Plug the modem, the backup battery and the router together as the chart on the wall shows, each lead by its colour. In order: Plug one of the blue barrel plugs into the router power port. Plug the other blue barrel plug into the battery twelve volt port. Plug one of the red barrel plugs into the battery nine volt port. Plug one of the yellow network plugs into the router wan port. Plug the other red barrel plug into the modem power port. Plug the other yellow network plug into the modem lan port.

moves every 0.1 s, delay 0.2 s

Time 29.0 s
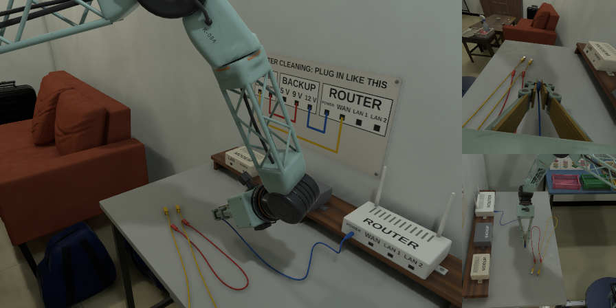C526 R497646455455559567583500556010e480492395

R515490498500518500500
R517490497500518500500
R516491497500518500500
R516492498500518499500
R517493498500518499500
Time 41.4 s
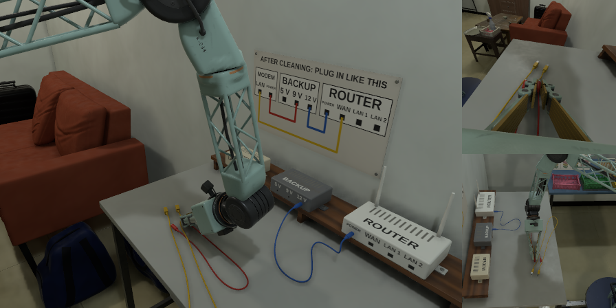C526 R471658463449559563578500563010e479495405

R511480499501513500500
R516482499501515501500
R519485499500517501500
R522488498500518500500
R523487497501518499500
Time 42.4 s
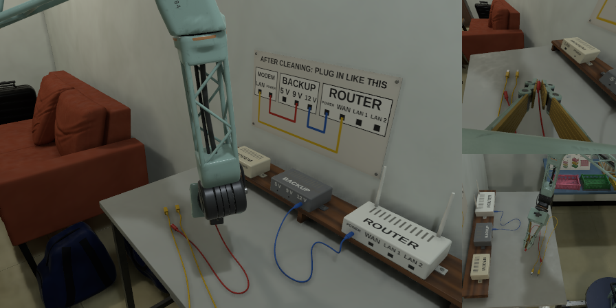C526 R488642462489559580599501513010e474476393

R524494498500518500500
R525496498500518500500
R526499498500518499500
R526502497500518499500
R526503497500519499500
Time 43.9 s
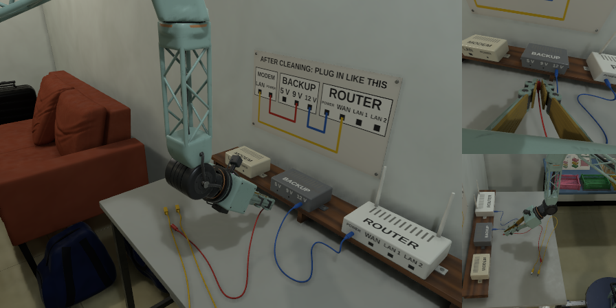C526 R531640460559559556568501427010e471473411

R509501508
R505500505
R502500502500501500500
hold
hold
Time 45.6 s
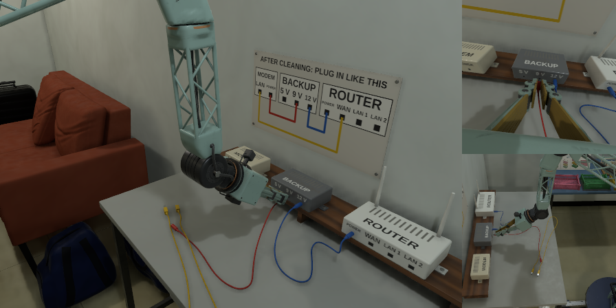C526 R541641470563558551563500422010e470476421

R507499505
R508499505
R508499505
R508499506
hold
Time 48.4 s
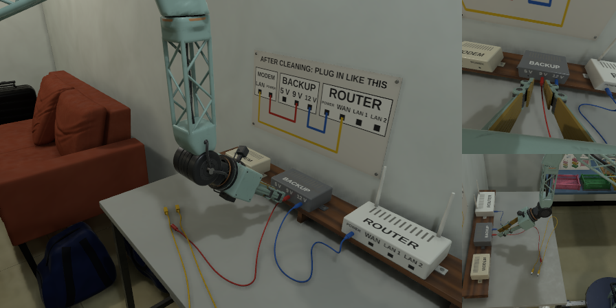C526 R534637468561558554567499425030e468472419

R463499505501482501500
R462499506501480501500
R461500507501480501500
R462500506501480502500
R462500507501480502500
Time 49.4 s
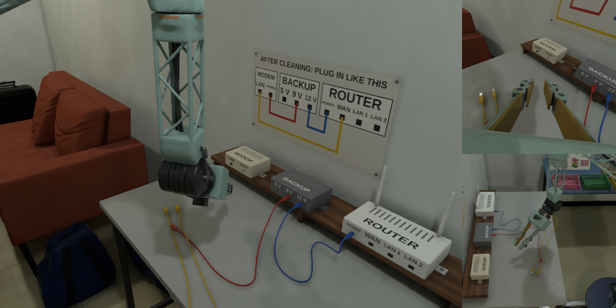C526 R493636473518559579598498479030e470469405

R462504505500481501500
R462504506500481501500
R464505506500481502500
R468507506500483502500
R475508506500486501500
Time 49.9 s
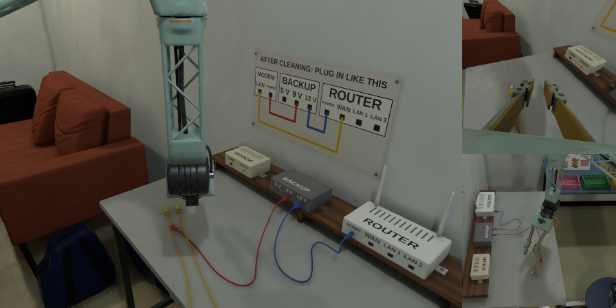C526 R473638476490559580599499513030e470470406

R482508505500489501500
R489507504500493501500
R495506503500496501500
hold
hold
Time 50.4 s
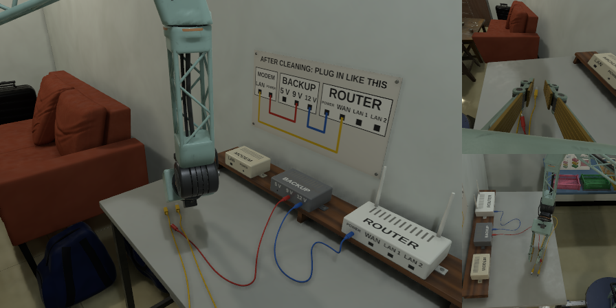C526 R462642478474559577595500532030e471475411

R500500500
hold
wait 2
R499505500
R499510501
R499517502500502499500
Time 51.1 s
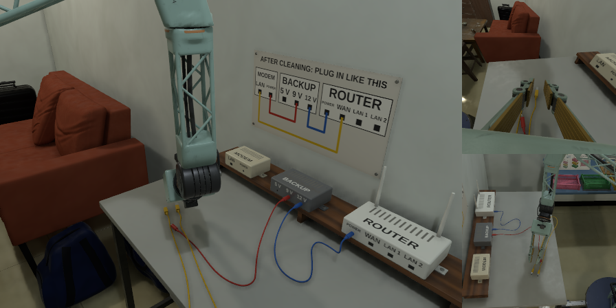C526 R462643478473559576594500533030e472476411

R498523502
R498525502500502499500
R499523502500503500500
R498517502
R499513502
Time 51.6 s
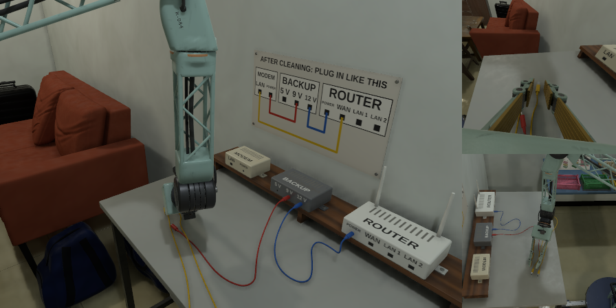C526 R461654479475559577595500531030e475485413

R500508501
R500504500
hold
hold
R500500500
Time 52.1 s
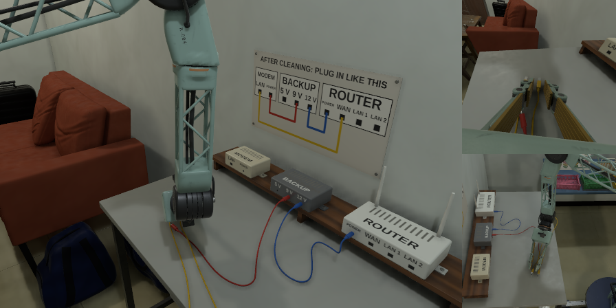C526 R461659480476559577596500529030e477491414

R500500500500500500470
hold
hold
hold
hold
hold
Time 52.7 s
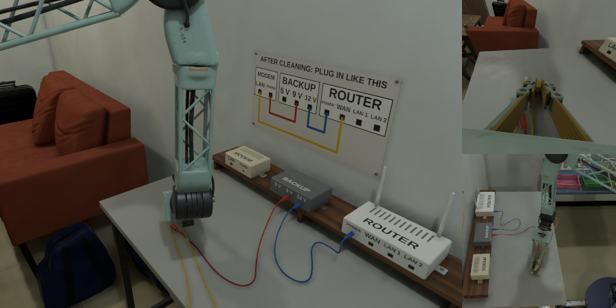C526 R461659480476559577596500529012e477491414

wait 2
R500497500
R500493500
R503487498501502503500
R507483494502503506500
R515481488503504509500
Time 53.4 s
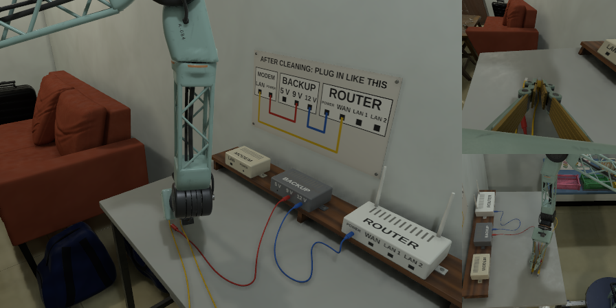C526 R461657480477559578596500529011e476490414

R522481483505506511500
R530484477506508513500
R536487473506509515500
R539489470507509516500
R539490470507509515500
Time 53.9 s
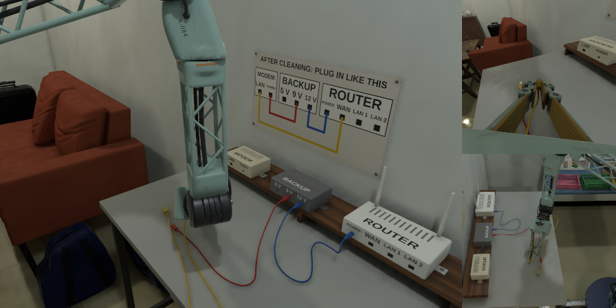C526 R473647471475550583597518518011e478487401

R538490470506510515500
R539490470506511515500
R539490470506511515500
R539490470506510514500
R539492470506510514500
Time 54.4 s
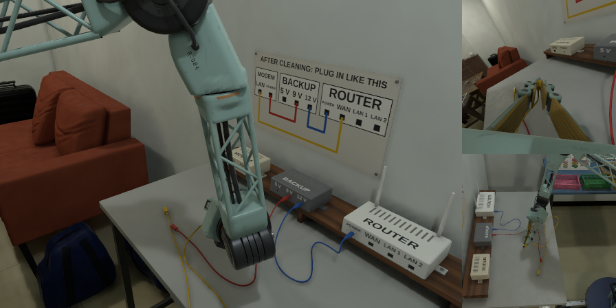C526 R494641455477535591589546505011e481497381

R539494470507511515500
R539497470507511515500
R539500470506511514500
R540502470506512514500
R540503470506512515500
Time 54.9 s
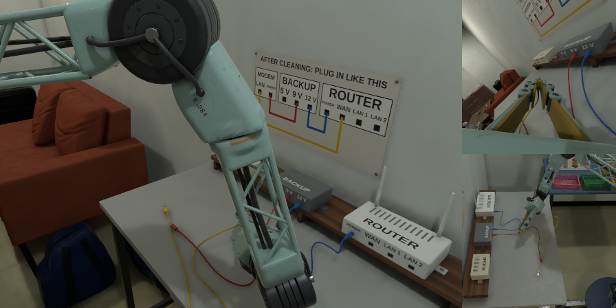C526 R516637438484521597572569497011e483510364

R540504469506512515500
R540504469506512515500
R540505469506512514500
R540505469506513514500
R540504470506513515500
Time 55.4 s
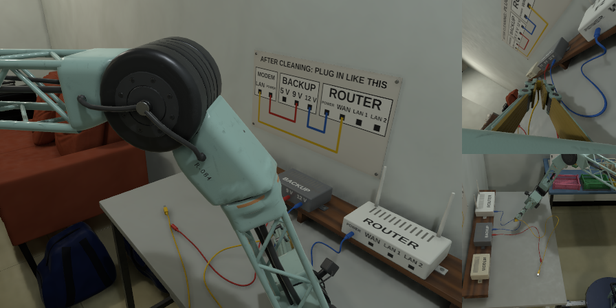C526 R538639422497510599547588493011e482527351

R540504470506513515500
R540505470505512515500
R540505470506512514500
R538507475505512513500
R535511483504512512500
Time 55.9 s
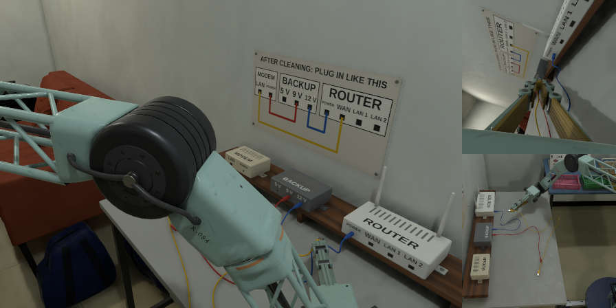C526 R560640405512503599519598495011e480544342

R530512492504510509500
R526512499503508506500
R520511506502506503500
R514508508
R509505507500503501500
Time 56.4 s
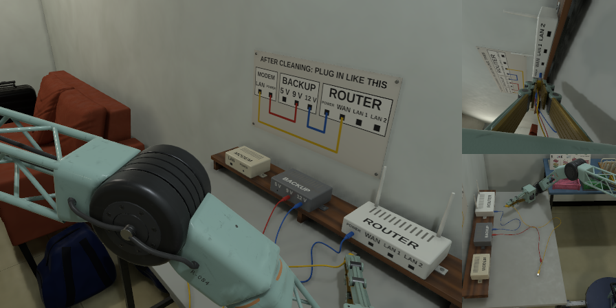C526 R577646400523500597501600499011e478559340

R505502505500502501500
hold
R501500501
hold
hold
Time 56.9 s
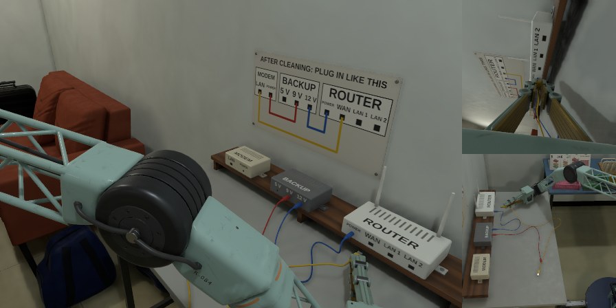C526 R580647402526500596500600500011e478563342

hold
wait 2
R503500502
R506500505
R510499509
R513499511
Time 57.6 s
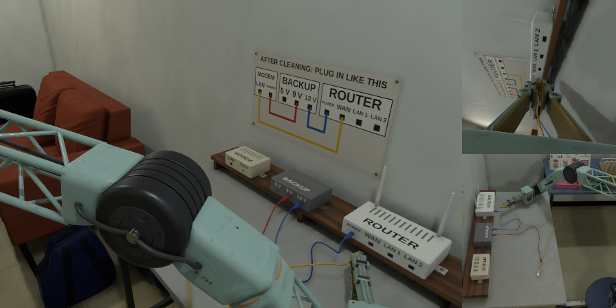C526 R581647403526500597500600500011e478563343

R514500511
R514500511
R512499509501503499500
R510500508
R508501506
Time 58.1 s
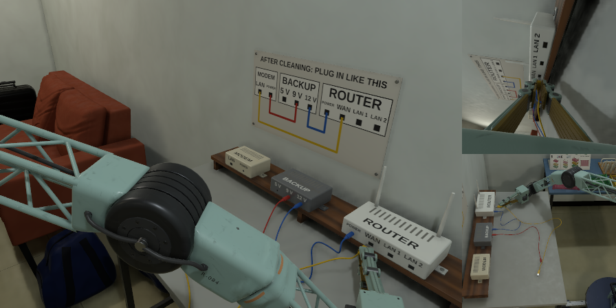C526 R588647409525501597500600499011e478570347

R507501505
R508500506
R508500506
R508500506
R506500505
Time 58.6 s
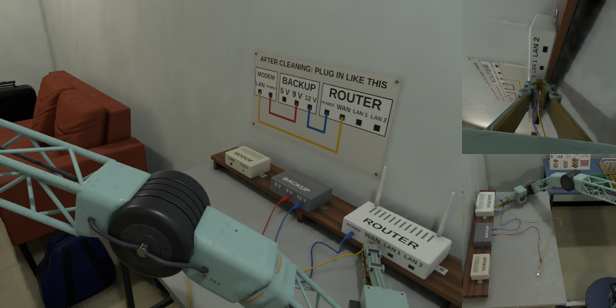C526 R591647411525500597500600500011e478575350

hold
R505500504
hold
hold
R503500502
R500500501
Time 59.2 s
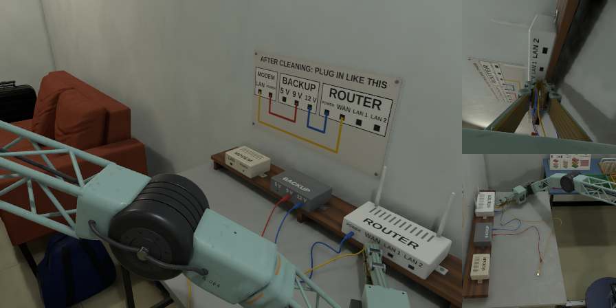C526 R592647412525500597500600500011e477577351

R499500500
R498500499
hold
hold
R499500500500499500515
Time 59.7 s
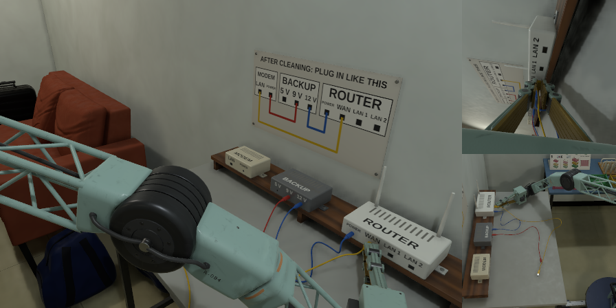C526 R591647412528500596500600500011e478573350

R500500501
hold
R500500500
hold
hold
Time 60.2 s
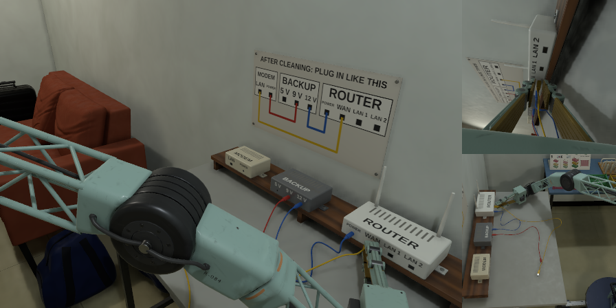C526 R592647412527500596500600500026e478574350

R498500496500500500504
R496500491
R493497483
R489493478500499499500
R483488477499497496500
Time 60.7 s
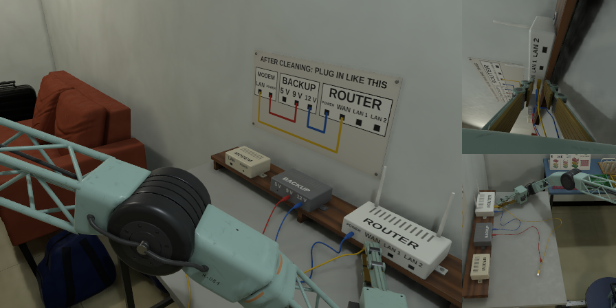C526 R590647409527500596500600500030e478573349

R477486481499494494500
R472484489499492491500
R468486500498490489500
R465489510498488487500
R463493516498486486500
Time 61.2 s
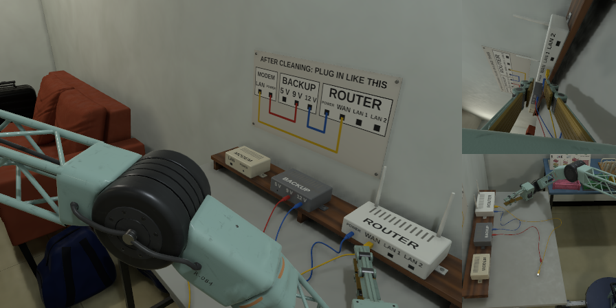C526 R579640400521498598512599499030e478562341

R463496519498486485500
R462496521498486485500
R462496521498485485500
R462496520498485485500
R462496519498486485500
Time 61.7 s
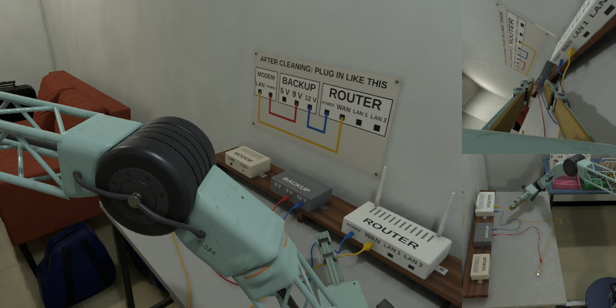C526 R558636408502499600538592500030e480551343

R462495519498486485500
R462496520497485485500
R463496520497485485500
R463496520497486485500
R463497520497486485500
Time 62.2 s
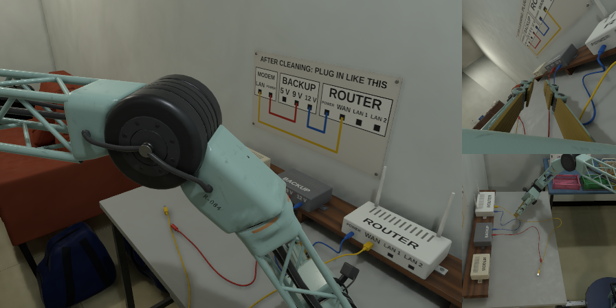C526 R538634419481505598562578508030e482538350

R462499519497486486500
R463501519497486486500
R463502519497485485500
R462503519497485485500
R462504519497486485500
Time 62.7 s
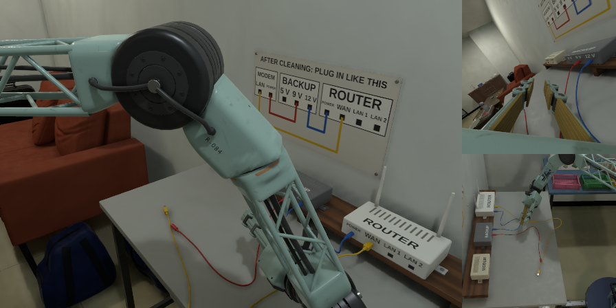C526 R517634429465516592579558520030e483523359

R463504520497487485500
R463504520496487485500
R463504519496486485500
R463504518496486485500
R463504519497487485500
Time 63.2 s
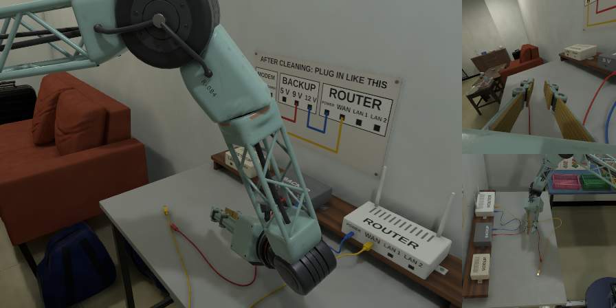C526 R496636439453531583586535536030e483506371

R463503519497487485500
R464504519496487485500
R465505518496488485500
R468506517497488487500
R474507514497490489500
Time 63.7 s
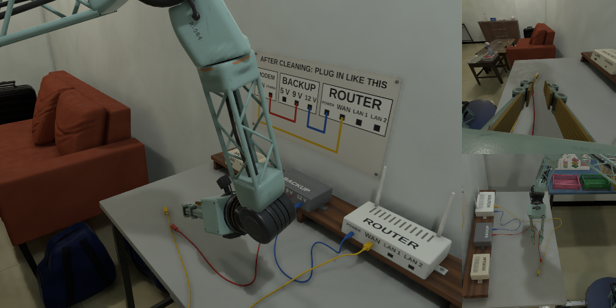C526 R476638449448548571584512553030e479489386

R481509512497492491500
R488507507498495495500
R494506504499497498500
hold
hold
